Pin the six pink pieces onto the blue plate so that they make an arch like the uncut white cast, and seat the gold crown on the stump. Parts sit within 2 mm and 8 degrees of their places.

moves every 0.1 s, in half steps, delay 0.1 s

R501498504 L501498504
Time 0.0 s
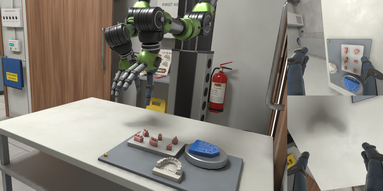C513 R486554480500600500439500421126t500425646i512574647m488574647e493474547 L497543421471588462554548569126t500575645i512426647m488426647e557481499

R501492504e497488495 L501492504
R501480504e497476495 L501480504e497478495
R501468504e497464495 L500468502e497466495
R501466506e497458495 L500466502e495460495
R501474506e497466495 L501474504e495468495
hold
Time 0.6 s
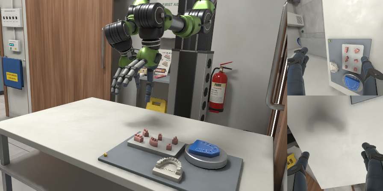C513 R486550480500600500439500421126t500425646i512574647m488574647e493469547 L497539421471588462554548570126t500575645i512426647m488426647e557476498

hold
hold
hold
B500500498
B501501490
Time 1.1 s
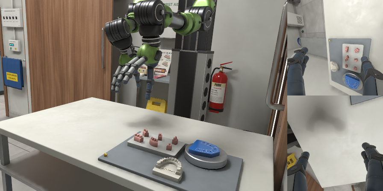C513 R486549480500600500439500421126t500425646i512574647m488574647e493469547 L497538421471588462554548570126t500575645i512426647m488426647e556476498

B501503478
R499498504 B502505465
B502507453
B503508443
B504509435
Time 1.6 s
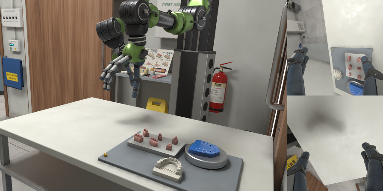C513 R474549488500600500430500428126t500425646i512574647m488574647e488468555 L478538428466588466561548563126t500575645i512426647m488426647e544476498

B505510428
B505511423
B504511421
B504511421
B505510423
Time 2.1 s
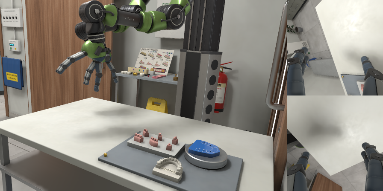C513 R450550510500600500414500450126t500425646i512574647m488574647e482468572 L437538452459588476576548544126t500575645i512426647m488426647e520476502

B505510427
B504509433
B503508441
B503507451
B502505463
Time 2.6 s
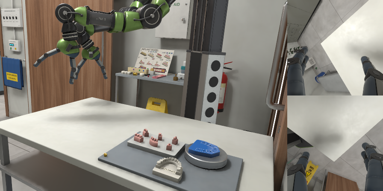C513 R434549536500600500404500472126t500425646i512574647m488574647e480468587 L407538482454588487585548524126t500575645i512426647m488426647e501476510

B501504475
B500502487
hold
hold
hold
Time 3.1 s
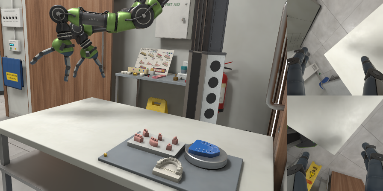C513 R432549543500600500402500479126t500425646i512574647m488574647e480469590 L401538491453588490586548519126t500575645i512426647m488426647e497476512

hold
L522498488t500498500i500502500m500502500
L545498471t500490500i500510500m500510500
L581500445t500488500i500512500m500512500
L610500425498502500500t500489500i500511500m500511500
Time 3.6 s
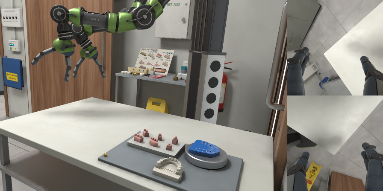C513 R431549543500600500402500478126t500425646i512574647m488574647e480468590 L404538490453588490586548519125t500572646i512430647m488430647e500477512

L631502409495502503500t500489500i500511500m500511500
L640502403493502505500t500489500i500511500m500511500
L643504400491502506500t500489500i500511500m500511500
L643504400491502504500t500489500i500511500m500511500
L644504402490502502500t500489500i500511500m500511500
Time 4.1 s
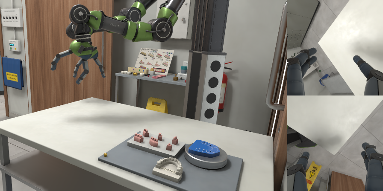C513 R432549543500600500402500478126t500425646i512574647m488574647e480468590 L430539471451586488585551516085t500552646i512450647m488450647e524492509

L644504402489502498500t500489500i500511500m500511500
L644506402489502496500t500489500i500512500m500512500
L643506400490502492500t500489500i500512500m500512500
L643506398491502487500t500488500i500512500m500512500
L641506399493502485500t500488500i500512500m500512500
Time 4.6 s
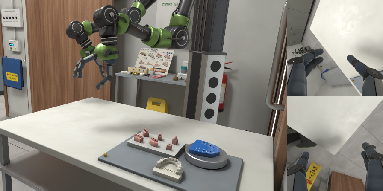C513 R432549543500600500402500478126t500425646i512574647m488574647e480468590 L458540451452586484586550511051t500535646i512467647m488467647e539497510

L641510399494502481500t500487500i500512500m500512500
L639510399498502478500t500492498i500506499m500506499
L639514397501502475500t500497500i500503500m500503500
L637516398505502473500t500494498i500505499m500505499
L636520396510502469500t500487496i500511497m500511497
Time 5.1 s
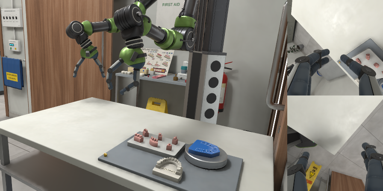C513 R432549543500600500402500478126t500425646i512574647m488574647e480468590 L486543430463591483592539508027t500522645i512478647m488478647e544497505

L636522394514504469500t500497499i500503499m500503499
L634530394518504468500t500504502i500498501m500498501
L632538396518504468500
L626554404517506470500
L614566414511506473500
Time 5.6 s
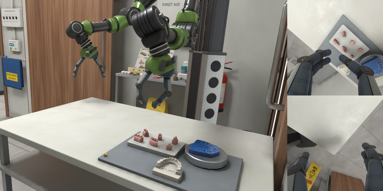C513 R431549543500600500402500478126t500425646i512574647m488574647e480468590 L512549410482598494598519509022t500520645i512481647m488481647e543491488

L584570439506506480500
L554566463503504485500
L525546483
hold
hold
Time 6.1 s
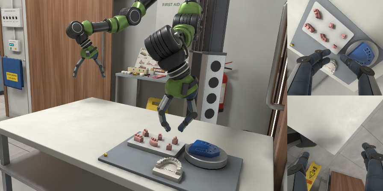C513 R432549543500600500402500478126t500425646i512574647m488574647e480468590 L526562400493600500600507506023t500520646i512481647m488481647e542485478

hold
hold
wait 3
L501496504
hold
L503496505
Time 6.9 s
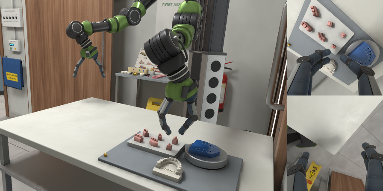C513 R431549543500600500402500478126t500425646i512574647m488574647e480468590 L526562400493600500600507506023t500520646i512481647m488481647e542485478

hold
hold
hold
hold
L493514504500502500500
L486532503
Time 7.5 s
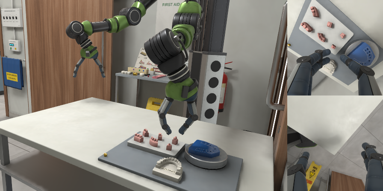C513 R432549543500600500402500478126t500425646i512574647m488574647e480468590 L526563400493600500600507506023t500520646i512481647m488481647e542485478

L486552503500504500500
L490562502
L496558503
L499548504
L501528504
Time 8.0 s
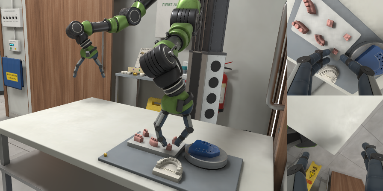C513 R431549543500600500402500478126t500425646i512574647m488574647e480468590 L524574400493600500600507505023t500520646i512481647m488481647e539481473

hold
hold
hold
hold
Lt500495500i500504500m500504500
Lt500494500i500505500m500505500
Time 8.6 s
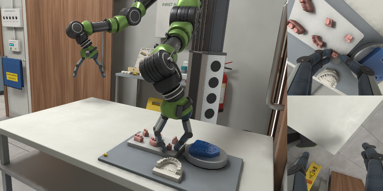C513 R432549543500600500402500478126t500425646i512574647m488574647e480468590 L524576400493600500600507505023t500520646i512481647m488481647e539480472

Lt500494500i500505500m500505500
Lt500494500i500505500m500505500
Lt500494500i500505500m500505500
Lt500494500i500506500m500505500
Lt500500499i500501500m500506500
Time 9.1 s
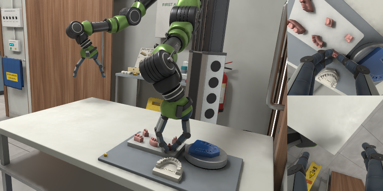C513 R431549543500600500402500478126t500425646i512574647m488574647e480468590 L524576400493600500600507505007t500512647i512486648m488489647e539480472

Lm500506500
Li500501499m500506500
Lt500494498i500505498m500501499
Li500506498
Lt500494499m500499499
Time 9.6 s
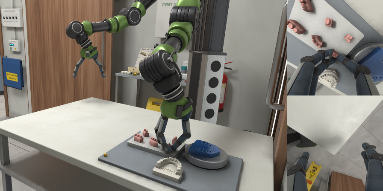C513 R431549543500600500402500478126t500425646i512574647m488574647e480468590 L524576400493600500600507505004t500511645i512486647m488494646e539480472

hold
hold
hold
hold
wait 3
L503482504
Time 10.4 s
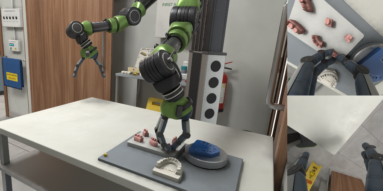C513 R432549543500600500402500478126t500425646i512574647m488574647e480468590 L524576400493600500600507505004t500511646i512486648m488494646e539480472

L503466505498498500500
L503446505495486503500
L505434507491470506500
L510438510487444509500
L514452511484422513500
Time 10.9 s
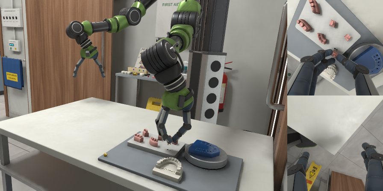C513 R431549543500600500402500478126t500425646i512574647m488574647e480468590 L524567400491599495598509517004t500511646i512486648m488494646e542485478

L519466513483406518500
L523474512484400522500
L525480513486396523500
L527482513489396525500
L527484513493396526500
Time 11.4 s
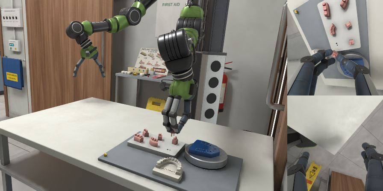C513 R432549543500600500402500478126t500425646i512574647m488574647e480468590 L528562402488596476565526572004t500511646i512486648m488494646e548490485

L529486511497396527500
L528488509503396526500
L528488509507396525500
L527488505513396524500
L527490505517396523500
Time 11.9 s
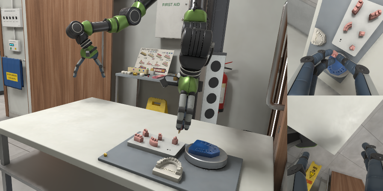C513 R432549543500600500402500478126t500425646i512574647m488574647e480468590 L533559403492595469498531595004t500511646i512486648m488494646e553492488

L527490503522396520500
L527492501526396519500
L527492501528398517500
L528494499529398515500
L526494499531398510500
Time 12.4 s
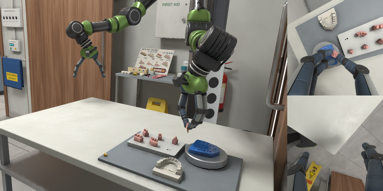C513 R432549543500600500402500478126t500425646i512574647m488574647e480468590 L538558403497598480438514577004t500511646i512486648m488494646e557492487

L526494499530396508500
L526494499525396505500
L527496501523394504500
L527498503518394500500
L527498503514394499500
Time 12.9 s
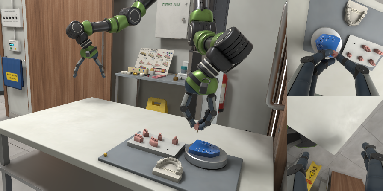C513 R432549543500600500402500478126t500425646i512574647m488574647e480468590 L543558402501600499401501512004t500511646i512486648m488494646e560492487

L527500505510394498500
L525500505505392497500
L524502506503392495500
L521502504501392494500
L519504504500394492500
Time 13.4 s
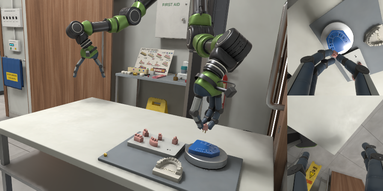C513 R432549543500600500402500478126t500425646i512574647m488574647e480468590 L548559403501600506418504443004t500511646i512486648m488494646e560496496

L517506503498398492500
L513508502496414493500
L507508503497434495500
L502504502497460496500
L503502504
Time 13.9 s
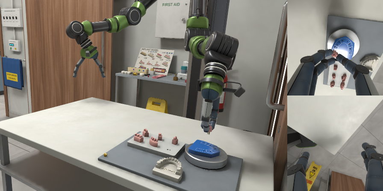C513 R432549543500600500402500478126t500425646i512574647m488574647e480468590 L551560403503600506461507408004t500511646i512486648m488494646e559497502

hold
hold
hold
hold
L500508500501492496500
L500516498504486491500
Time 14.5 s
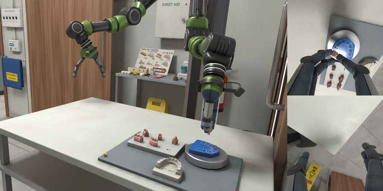C513 R432549543500600500402500478126t500425646i512574647m488574647e480468590 L551561403503600506464507407004t500511646i512486648m488494646e559497503

L500526498504486491500
L500528498
L500522502
hold
hold
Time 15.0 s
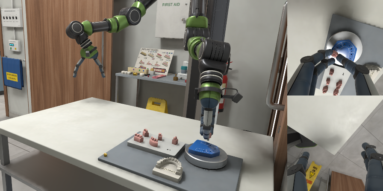C513 R431549543500600500402500478126t500425646i512574647m488574647e480468590 L550565403507599509470510405004t500511646i512486648m488494646e558497500

hold
L502500502
L502504502
L502506502
L502510502
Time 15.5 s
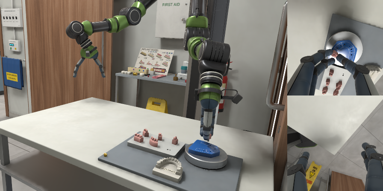C513 R432549543500600500402500478126t500425646i512574647m488574647e480468590 L551566403507599509470510405004t500511646i512486648m488494646e558497500

L500512502
L500512502
hold
hold
hold
